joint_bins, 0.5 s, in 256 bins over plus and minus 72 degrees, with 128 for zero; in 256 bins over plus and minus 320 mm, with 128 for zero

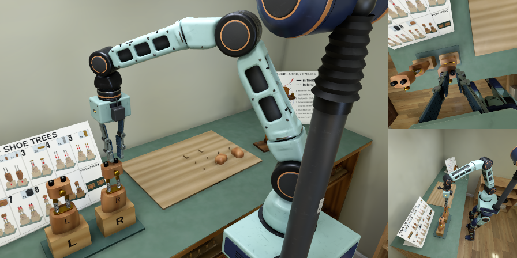R joints -26 24 8 88 -3 68 31, 464 278 297, 0 1 -100, 7 -100 -1, 21. Torso joints 438. Base. Camera -308 594 811, 69 -55 -47, -61 -79 3

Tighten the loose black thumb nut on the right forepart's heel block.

142 130 148 127 119 129 27 38 128 128 128 128
